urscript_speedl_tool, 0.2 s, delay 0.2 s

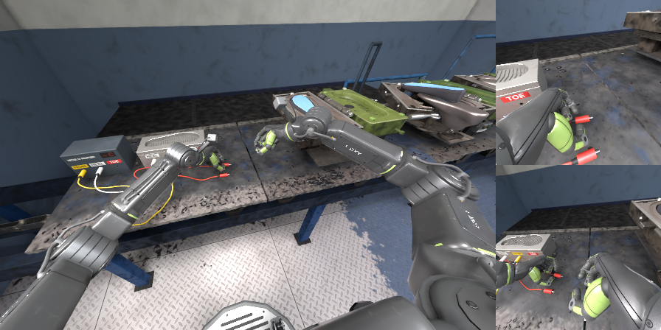R 23 351 463, -66 74 -13, -9 9 99, 9, tips 17 30 106, 18 65 108, 6 43 74, -10 40 66, -21 40 59. L -102 461 507, 55 83 12, 21 0 -98, 10, tips 17 -29 107, 18 -65 108, 6 -44 74, -10 -40 66, -21 -39 60. Base. Camera 473, 0 68 74, 100 1 0

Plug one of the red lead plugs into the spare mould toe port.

speedl(in_tool([0.000, 0.000, 0.000, 0.00, 0.00, 0.00]), a=5) # right
rq_move(230) # right
set_thumb([0.000, 0.000, 0.000]) # right
set_index([0.000, 0.000, 0.000]) # right
set_middle([0.000, 0.000, 0.000]) # right
set_ring([0.000, 0.000, 0.000]) # right
set_little([0.000, 0.000, 0.000]) # right
speedl(in_tool([-0.013, -0.001, 0.015, 0.00, 0.00, 0.00]), a=5) # left
rq_move(228) # left
set_thumb([0.000, 0.000, 0.000]) # left
set_index([0.000, 0.000, 0.000]) # left
set_middle([0.000, 0.000, 0.000]) # left
set_ring([0.000, 0.000, 0.000]) # left
set_little([0.000, 0.000, 0.000]) # left
set_base([0.000, 0.000, 0.00])
